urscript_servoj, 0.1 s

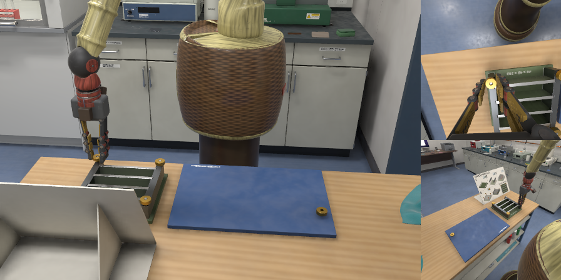R joints 118 39 36 75 0 30 -36, -255 -543 78, 0 1 -100, 99 15 1, 26. Torso joints 421. Base. Camera 407 -1542 749, -26 84 -48, 95 30 0
servoj([2.0555, 0.6797, 0.6300, 1.3048, 0.0012, 0.5316, -0.6367])
rq_move(205)
set_torso([0.421])
set_base([0.000, 0.000, 0.0000])

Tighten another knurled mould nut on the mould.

servoj([2.0573, 0.6794, 0.6301, 1.3047, 0.0067, 0.5276, -0.1501])
rq_move(254)
